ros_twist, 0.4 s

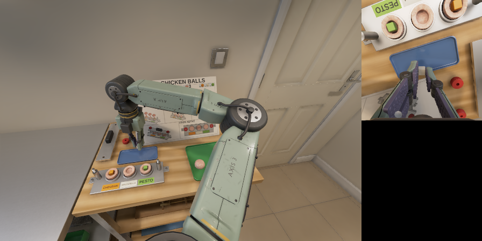R 643 102 71, 0 0 -100, 30 95 0, 14. Base. Camera 242 -14 476, 79 -13 -60, -17 -99 0

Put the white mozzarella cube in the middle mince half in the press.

twist: {linear: {x: -0.085, y: 0.026, z: 0.016}, angular: {x: 0.01, y: -0.01, z: 1.50}}
gripper: {position: 0.012}
cmd_vel: {linear: {x: 0.000, y: 0.000}, angular: {z: 0.000}}
